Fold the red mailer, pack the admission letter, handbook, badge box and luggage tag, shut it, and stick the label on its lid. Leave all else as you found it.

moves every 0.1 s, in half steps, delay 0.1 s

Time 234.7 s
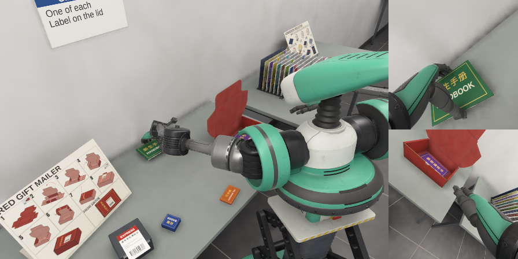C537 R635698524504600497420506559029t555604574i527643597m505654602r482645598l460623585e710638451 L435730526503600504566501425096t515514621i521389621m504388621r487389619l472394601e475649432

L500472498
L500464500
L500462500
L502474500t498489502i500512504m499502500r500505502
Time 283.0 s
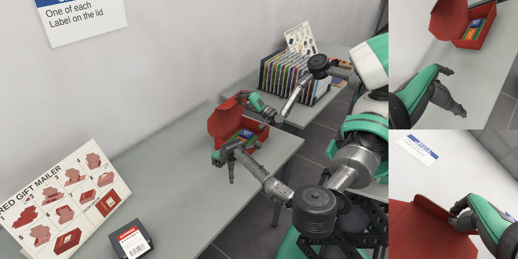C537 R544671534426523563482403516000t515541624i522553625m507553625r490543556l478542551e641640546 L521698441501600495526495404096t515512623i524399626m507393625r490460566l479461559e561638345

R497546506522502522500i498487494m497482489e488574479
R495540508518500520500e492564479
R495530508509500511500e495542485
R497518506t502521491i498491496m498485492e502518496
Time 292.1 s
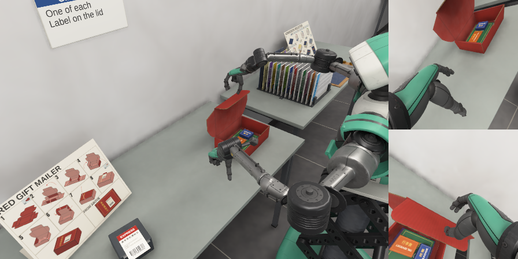C537 R541661548487599499427490567047t515516624i523577626m506578625r490540566l478539559e649632550 L519697446507600500533498406095t515508624i523399626m507396625r490460566l478461559e558637349

R558488584474506524500t500505499i500497499m500497499 L471484572520474480500i500503499m500505500r500500501
R558486582472508523500t500502500i500499500m500498500 L469486569520472480500t500497499i500503499m500505500
R556486582472508521500t500503500i500498500m500498500 L469484569518472480500t500496500i500504500m500505500e471490551
R556488584474508522500t500499500i501500500m501500500 L471484572518472480500t500495500i500506500m500507500e475492548
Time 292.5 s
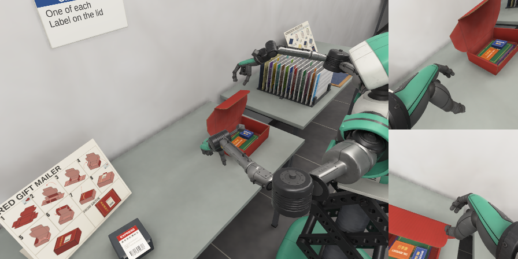C537 R552659565470594482432492573042t515519624i523575625m506576625r490540566l478539559e667637557 L513693462521596516551503414084t515503624i523404625m507403625r490459566l478460559e551636359

R556490586474506524500 L471482574520472482500t500494500i500506500e477496548
R556496582474506524500t500499500 L473486572520472482500t500493500i500507500m500507500e479500548
R550524563476506520500 L471486570520472480500i500506500e481498550
R542556542480506516500i499500500m499500500 L471484570520472480500t500493500i500505500m500507500e483500551
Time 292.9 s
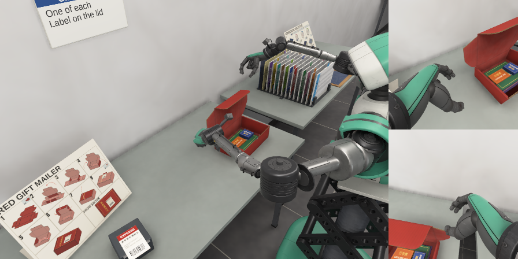C537 R563657582455583467436496577042t515518624i524575625m507575625r490540566l478539559e681640558 L507690478530590533567505426070t515496624i523411625m506410625r490459566l478460559e546634369

R531586517485504513500 L471484572520472480500t500495500i500505500e485500553
R520598502489504509500 L473486572520472480500t500494500i500505500m500507500e487500553
R515602493491502507500 L471486572520472482500t500496500i500505500
R515596493493502505500 L474488566518474482500t500496500i500505500m500505500
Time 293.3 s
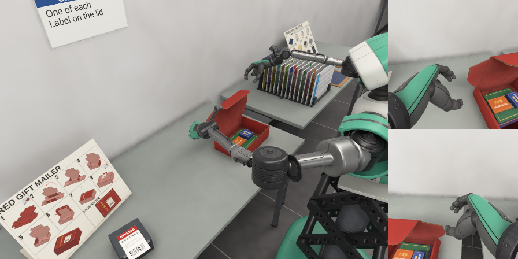C537 R569671587446574459439499579042t515518624i523575625m506576625r490540566l478539559e690646557 L502686493535579551581503441056t515489624i523418625m506418625r490459566l478460559e543634380

R511562495496502504500 L484492543511484489500t500496500i500505500m500505500
L494496516504492496500t500496500
Lt500499500i500501500m500501500
R500498498 Lt500494500i500503500m500503500r500500499l501500499
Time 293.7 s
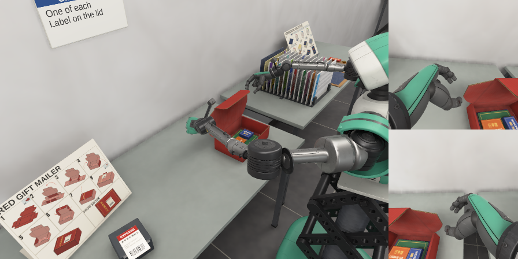C537 R571685586444571457440500580042t515518624i523575625m506576625r490540566l478539559e693650556 L498685503535571561587500451044t515484624i523424625m506424625r490459566l478460559e542635388

Lt500499500i501500500m500501500l501501500
Lt500495500i500503500m500503500
Lt500501500i500499500m500499500r500500501
R500500500
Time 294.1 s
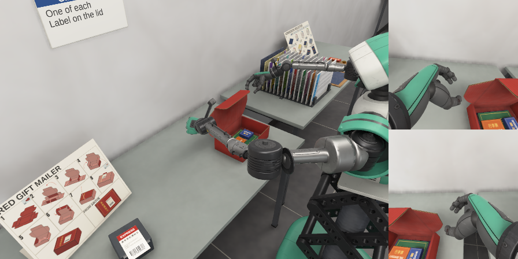C537 R571685586444571458440500580042t515518624i523575625m506576625r490540566l478539559e693650556 L498685503534571562588500452039t515481624i524426625m506426625r490459566l479461559e542634388

hold
hold
hold
R487500487 L513500513
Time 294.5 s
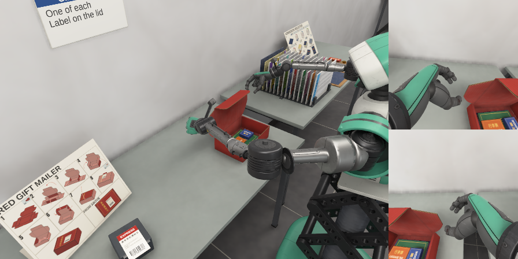C537 R571685586444571458440500580042t515518624i523575625m506576625r490540566l478539559e693650556 L498685503534571562588500452041t515481624i524425625m506425625r490460567l479461559e542634388

R475500471 L523500528
R469498463 L531498535
R469498465e484496502 L529498535e499478526
R471498465 L529498535e501476528
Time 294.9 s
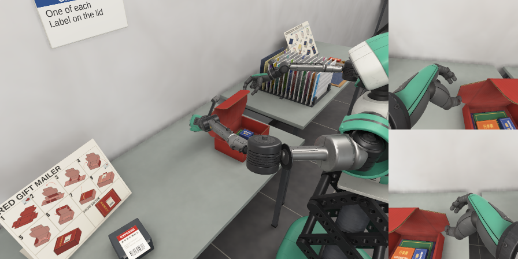C537 R566685581444571457440500580042t515518624i523575625m506576625r490540566l478539559e690650556 L503685508534571562588500452041t515482624i524425625m506425625r490460567l479461559e542633391

R473500467 L529498533e501480528
R482500478 L520498520e500488520
L507500507e502494504
Le500500502
